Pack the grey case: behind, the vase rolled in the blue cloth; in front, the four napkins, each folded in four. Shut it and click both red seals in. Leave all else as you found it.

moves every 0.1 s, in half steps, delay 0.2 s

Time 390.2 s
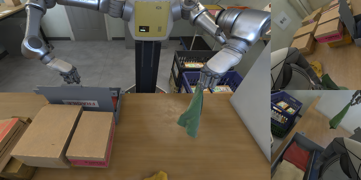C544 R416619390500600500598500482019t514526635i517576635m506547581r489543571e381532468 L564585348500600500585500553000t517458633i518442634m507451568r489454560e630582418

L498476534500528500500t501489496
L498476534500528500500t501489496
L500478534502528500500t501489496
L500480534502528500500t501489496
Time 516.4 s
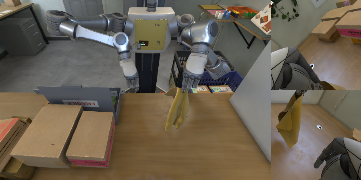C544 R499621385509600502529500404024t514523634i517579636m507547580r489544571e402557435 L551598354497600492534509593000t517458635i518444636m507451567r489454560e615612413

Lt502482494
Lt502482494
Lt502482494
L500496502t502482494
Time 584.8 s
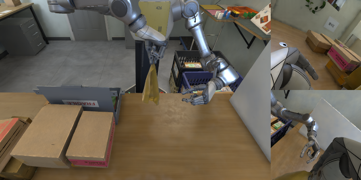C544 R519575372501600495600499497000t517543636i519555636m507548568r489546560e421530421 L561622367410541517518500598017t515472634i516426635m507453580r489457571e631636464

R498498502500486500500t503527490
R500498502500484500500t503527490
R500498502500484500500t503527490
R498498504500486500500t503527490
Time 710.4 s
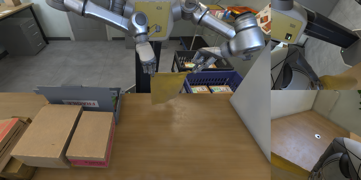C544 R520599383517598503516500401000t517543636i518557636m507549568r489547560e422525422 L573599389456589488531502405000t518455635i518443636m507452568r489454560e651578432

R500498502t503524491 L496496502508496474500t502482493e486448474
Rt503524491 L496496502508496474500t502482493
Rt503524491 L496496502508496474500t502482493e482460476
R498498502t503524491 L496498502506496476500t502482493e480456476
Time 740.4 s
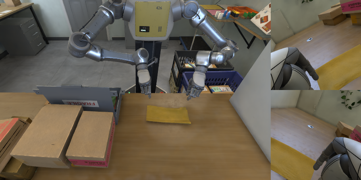C544 R520646394520596479495479402016t515528634i517573635m507547580r489543571e427579417 L577645390477596487514516598016t515472634i516427636m507453580r489457572e660615475

R506486494506488510500t500499500
R508484492506484512500t500498500i500502500
R510482488508478516500e510446486
R510482488510476518500t499498500i499502500e516436484
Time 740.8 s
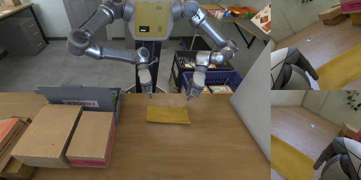C544 R522644392515598484505483402018t515527634i517575635m507547580r489543571e428573415 L576645390477596487514516598016t515472634i516427636m507453580r489457572e660615475

R512482486512476518500e518440486
R514484486512476518500t500498500i500502500e518440488
R514486486510474516500e524442488
R514488486510474518500t500498500i500502500e528448490
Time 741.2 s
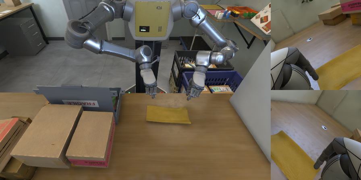C544 R524641389504600494524494403021t514525634i516577635m507547580r489543571e432560412 L576646390477596487514516598016t515472634i517427636m507453580r489457572e660615475

R516490486510474518500e534454490
R516492486510476518500t500498500i500502500e538454490
R516492486510476518500e542450490
R518494486510474518500t500498500i500502500 Le496502498
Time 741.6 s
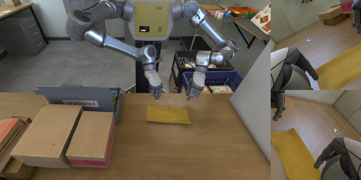C544 R527639386490600502543506410024t514523634i517579635m507547580r489543571e439549410 L577645390477596487514516598016t515472634i517427636m507453580r489457572e660615475

R518494486510474518500
R518496488510476516500t500498500i500502500
R518496486506474510500t500498500
R516498488502470504500t500498500i500502500
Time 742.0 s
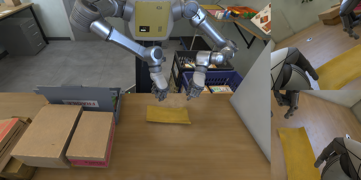C544 R531638383476597507557520420027t514521634i517581635m507547580r489543571e450540408 L577645390477596487514516598016t515472634i516427636m507453580r489457572e659615475

R516500488500468500500t500498500
R518502486498468498500t500498500i500502500
R522506486498468498500t500498500
R522510486500468498500t500498500i500502500
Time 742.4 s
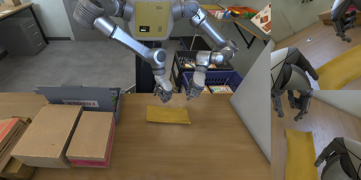C544 R535639380474596502574521436031t513519634i517583635m507547580r489543571e453539408 L576645390477596487514516598016t515472634i517427636m507453580r489457572e659615475

R522510486500468498500t500498500e524496498
R520512486498468498500i500502500
R518514486498468498500t500498500
R518516490500468498500i500502500
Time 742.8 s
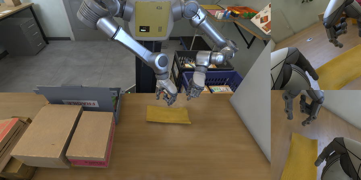C544 R540642375475597494589520458034t513516634i517585635m507547580r489543571e458538407 L577646390477596487514516598016t515472634i517427636m507453580r489457572e659615475

R516516490500468496500t500498500
R514520492500470494500
R508530492506476486500
R506540492512484478500e520522496
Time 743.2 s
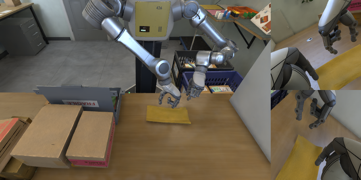C544 R544646373479597489596518478036t513515634i517587635m507547580r489543571e464539407 L577645390477596487514516598016t515472634i516427636m507453580r489457572e659615475

R504546492514488478500e508546494
R504546494512490480500e480576494
R502538502508492484500e466588494
R498526502506494490500e466578500
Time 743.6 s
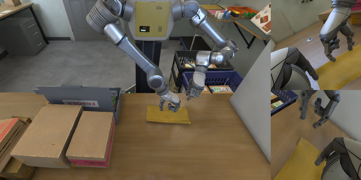C544 R546656371495600497599505489037t513514634i517587635m507547580r489543571e464548406 L577646390477596487514516598016t515472634i516427636m507453580r489457572e659615475

R496512502
R498500502500498498500
L500498502
hold
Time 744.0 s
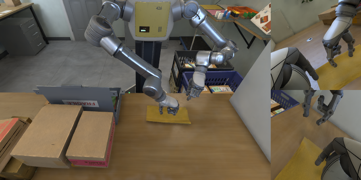C544 R546659371500600500600500492037t513514634i517587635m507547580r489543571e459557406 L576645390477596487514516598016t515472634i517427636m507453580r489457572e660615475

R498500502
R498508504
R500514506
R500516506
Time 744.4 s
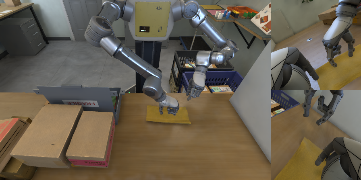C544 R546660371500600500600500493037t513514634i517587635m507547580r489543571e459558406 L577646390477596487514516598016t515472634i516427636m507453580r489457572e660615475

R498514506
R498512506
R498508504
R498506504
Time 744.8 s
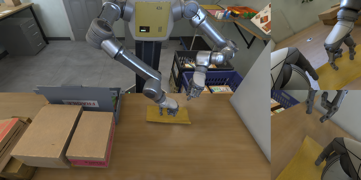C544 R547664371500600500600500493037t513514634i517587635m507547580r489543571e460561406 L577646390477596487514516598016t515472634i516427636m507453580r489457572e660615475

R498504502
R500504502
hold
R498502504i500501500
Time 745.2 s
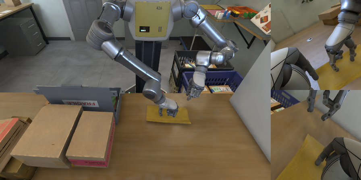C544 R547665371500600500600500492037t513514634i517587635m507547580r489543571e460562406 L577645390477596487514516598016t515472634i517427636m507453580r489457572e660615475

hold
Ri499501501
Ri499501501
Ri500499500
Rt500502500i500497500
Rt500510500i501489499m500500498r500501498
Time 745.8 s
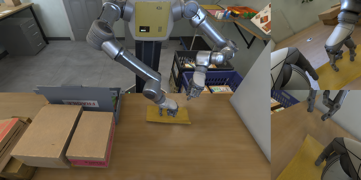C544 R547665371500600500600500493037t513514634i516587636m507547580r489543571e460562406 L577645390477596487514516598016t515472634i516427636m507453580r489457572e660615475

Rt501517498i502482497m500500496r500500497
Rt501520497i502480496r500500497
Rt501516497m500500497r500500497
Rt500507499i500495500m500500498r500500497
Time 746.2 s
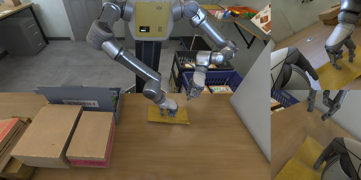C544 R546665371500600500600500493014t515528633i518569633m507547576r489543568e460562406 L577646390477596487514516598016t515472634i516427636m507453580r489457572e660615475

Rt498498501i499503502m500500499r500500499
Rt498490502i499511503m500500502r500500503
Rt497486502i498515502m500500505r500500505
Rt498487502i499514502m500499504
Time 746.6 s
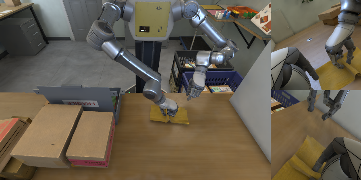C544 R547665371500600500600500493010t516532632i517568634m507547575r489543567e460562406 L577645390477596487514516598016t515472634i517427636m507453580r489457572e660615475

R498502502t498490501i499512501m500500502r500500502
Rt498492501i499509501m500500501
hold
Rt500499500i500501500
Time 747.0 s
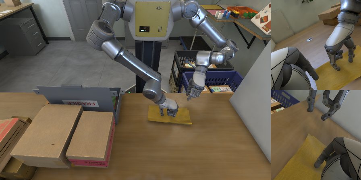C544 R547665371500600500600500493028t514520634i516582635m507547579r489543571e460562406 L577645390477596487514516598016t515472634i516427636m507453580r489457572e660615475

Rt500506499i500496499
Rt501514498i501488498m500500498r500500498
Rt502521496i502481496m500500496r500500497
Rt501519496i502483497r500500497
Rt500513497i501489498m500500497r500500497
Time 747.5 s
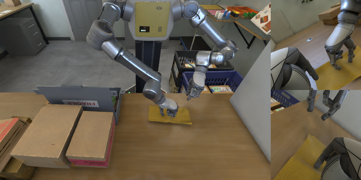C544 R546665371500600500600500493011t516532632i517571633m507547577r489543569e460562406 L577646390477596487514516598016t515472634i517427636m507453580r489457572e660615475

Rt499503500i500498500m500500497r500500497
R498498504t498499501i499501501
Rt498492502i499506502m500500502r500500502
Rt497487503i498511503m500500506r500500505
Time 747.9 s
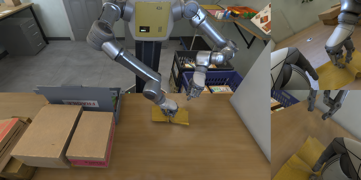C544 R547666371500600500600500493000t517541631i518563632m507547574r489543566e460562406 L577645390477596487514516598016t515472634i516427636m507453580r489457572e660615475

Rt498486503i499512503r500500505
Rt498488502i499511502
Rt498490501i499509501m499500502
Rt499492501i499507501
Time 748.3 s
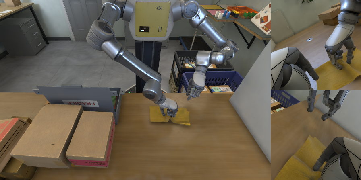C544 R547665371500600500600500493015t515529634i517572635m507547579r489543571e460562406 L577645390477596487514516598016t515472634i516427636m507453580r489457572e660615475

Ri499506501
Rt500501500i500501500
Rt501510498i501492498m500500498r500500499
Rt502518496i502484496m500500496r500500497
R498504504t502521495i502481495
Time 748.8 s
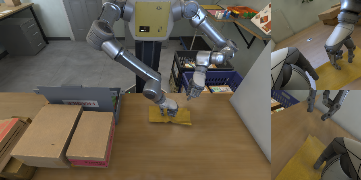C544 R547665371500600500600500493021t514525634i517576635m506547581r489543571e460562406 L577646390477596487514516598016t515472634i516427636m507453580r489457572e660615475

Rt501515496m500500497r500500497
Rt500509498i501492498m500500497r500500497
Rt499506499m500500497r500500497
Rt500507498i501493498m500500497r500500497
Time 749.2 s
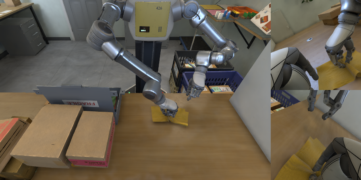C544 R547666371500600500600500493000t518543630i518560631m507547576r489543567e460562406 L577646389477596487514516598016t515472634i516427636m507453580r489457572e660615475

Rt499506499i500494499m500500497r500501497
Rt499502500i500498500m500500497r500501497
Rt499499501i500500501m500500497r500501497
Rt499498501i500501501m500501497r500501498
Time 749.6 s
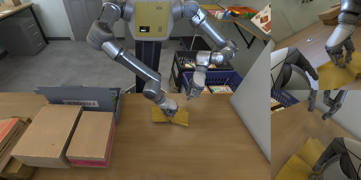C544 R547665371500600500600500493000t518543631i518559633m507547572r489544563e460562406 L577645390477596487514516598016t515472634i516427636m507453580r489457572e660615475

Rt499497501i499503501m500501499r500501500
Rt499497501i499503501m500501501r500501502
Ri499504501m500500503r500500503
Rt499497501m500499504r500499503
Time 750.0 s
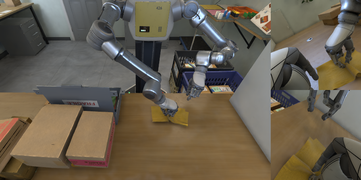C544 R547665371500600500600500493000t517541632i518561633m507548570r489546562e460562406 L577645390477596487514516598016t515472634i516427636m507453580r489457572e660615475

Rt499501500i500499500m500499504r500499503
Rt500507498i501493498m500500501r500500501
Rt501511496i502489496m500501498r500501498
Rt501511496i502490496m500500497
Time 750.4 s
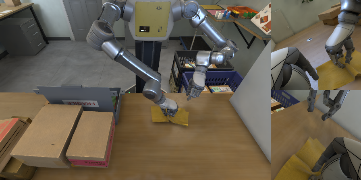C544 R547665371500600500600500493000t517541632i517561634m507547574r489545565e460562406 L577645390477596487514516598016t515472634i516427636m507453580r489457572e660615475

Rt500510497m500500497r500501497
Rt500509497m500500497r500501497
Rt500510497i501490497
Rt500510497m500501498
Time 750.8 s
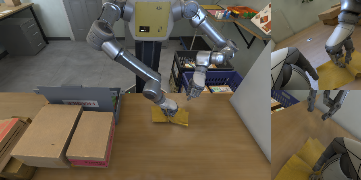C544 R547665371500600500600500493000t518543632i518559633m507548570r489546562e460562406 L577645390477596487514516598016t515472634i516427636m507453580r489457572e660615475

Rt500510497
Rt501511496i502489496
Rt501511496
Rt501511496
R498500502t501511496
R498498502t501511496
R498496504t501511496
R498492504t501512496
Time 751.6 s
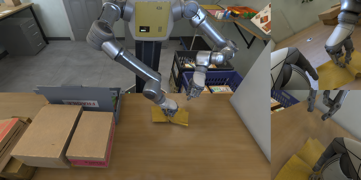C544 R547665371500600500600500493000t517543632i518559634m507549568r489547560e460562406 L577646390477596487514516598016t515472634i517427636m507453580r489457572e660615475

R498488502t501512496
R498486502t501512496
R498488504t501512496i502488496
R500488504t501512496
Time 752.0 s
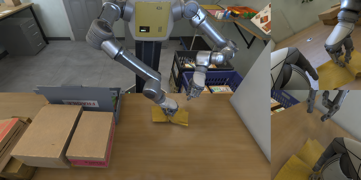C544 R546663371500600500600500493000t517543633i518559634m507549568r489547560e460561406 L577645390477596487514516598016t515472634i516427636m507453580r489457572e660615475

R500488502t501512496
R498488502t501513496i502487495
R498488504t501513495e502492500
R498488504t501513495
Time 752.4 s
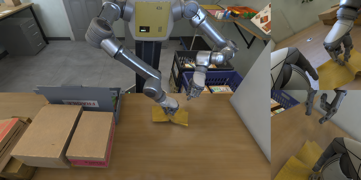C544 R547661371500600500600500493000t517543633i518559634m507549568r489547560e459559406 L577646390477596487514516598016t515472634i516427636m507453580r489457572e660615475

R498490502t501513495i502486495
R498492502t501513495
R498492502t501513495
Rt501514495
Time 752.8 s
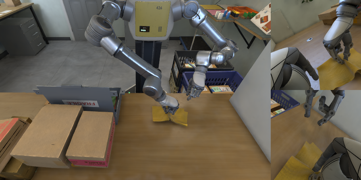C544 R546660371500600500600500493000t517543633i518559635m507549568r489547560e459557406 L577646390477596487514516598016t515472634i517427636m507453580r489457572e660615475

Rt501514495
R500498504t501514495
Rt501514495i502486494
Rt501514495
Rt501515495
Rt501515495
Rt501514495
R498496502t501514494
R498492502t501514494
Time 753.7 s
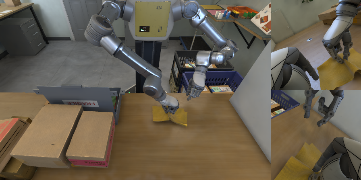C544 R547659371500600500600500493000t517543634i518559635m507549568r489547560e459557406 L577646390477596487514516598016t515472634i516427636m507453580r489457572e660615475

R498490504t501514494
R498488504t501515495
R498484504t501515495
R500482504t501515495
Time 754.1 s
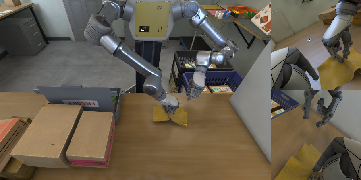C544 R546658371500600500600500492000t517543633i518559634m507549568r489547560e459555406 L577646390477596487514516598016t515472634i516427636m507453580r489457572e660615475

R500484504t501514495
R498484502t501514494
R498482502t501514494
R498482502t501514495
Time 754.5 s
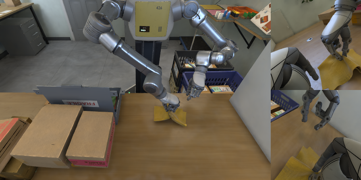C544 R547654371500600500600500493000t517543633i518559635m507549568r489547560e458553406 L577646390477596487514516598016t515472634i516427636m507453580r489457572e660615475

R498482504t501515495
R498482504t501515495
R498482504t501514495
R498484502t501514494
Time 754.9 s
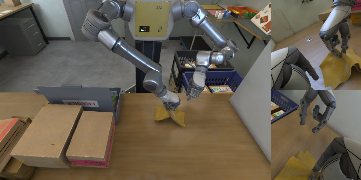C544 R547651371500600500600500493000t517543633i518559635m507549568r489547560e457551406 L577646390477596487514516598016t515472634i517427636m507453580r489457572e660615475

R498484502t501514494
R500486502t501514495
R500488504t501515495
R498492504t501515495
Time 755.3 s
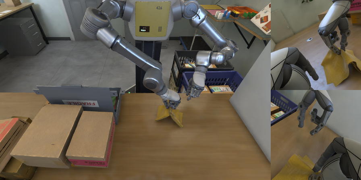C544 R547648371500600500600500493000t517543633i518559635m507549568r489547560e457549406 L577646390477596487514516598016t515472634i516427636m507453580r489457572e660615475

Rt501514495
Rt501514494
Rt501514494
Rt501514495
Rt501515495
R498496502t501515495e504500500
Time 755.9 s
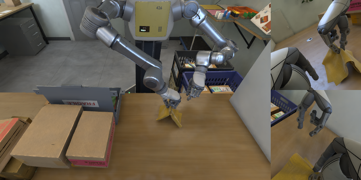C544 R547647371500600500600500493000t517543633i518559635m507549568r489547560e456549406 L577646390477596487514516598016t515472634i517427636m507453580r489457572e660615475

R498492502t501514495
R498488504t501514494
R498486504t501514494
R498484504t501514494
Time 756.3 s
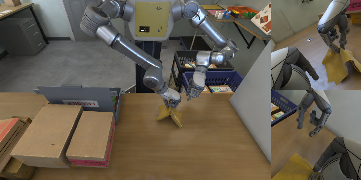C544 R546646371500600500600500493000t517543633i518559635m507549568r489547560e457547406 L577646390477596487514516598016t515472634i516427636m507453580r489457572e660615475

R498482504t501514495
R498480504t501515495
R498480504t501515495
R498482504t501514495
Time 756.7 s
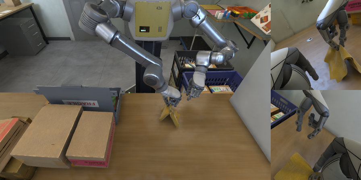C544 R546643372500600500600500492000t517543633i518559635m507549568r489547560e456545407 L577646390477596487514516598016t515472634i516427636m507453580r489457572e660615475

R496482504t501514495
R496482504t501514494
R498482504t501514494
R498480504t501514495
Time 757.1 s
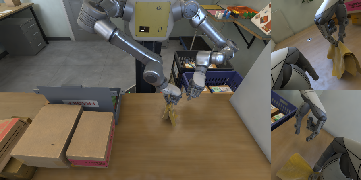C544 R546639372500600500600500493000t517543633i518559635m507549568r489547560e455542407 L577646390477596487514516598016t515472634i516427636m507453580r489457572e660615475

R498480504t501515495
R498482504t501515495
R498482504t501514495e502494500
R498484504t501514494
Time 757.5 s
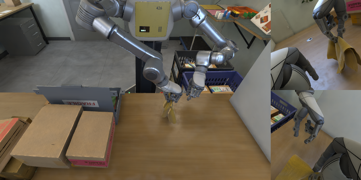C544 R546635372500600500600500493000t517543633i518559635m507549568r489547560e454540407 L577646390477596487514516598016t515472634i516427636m507453580r489457572e660615475

R498486504t501514494
R496488502t501514495
R496490502t501514495
Rt501515495
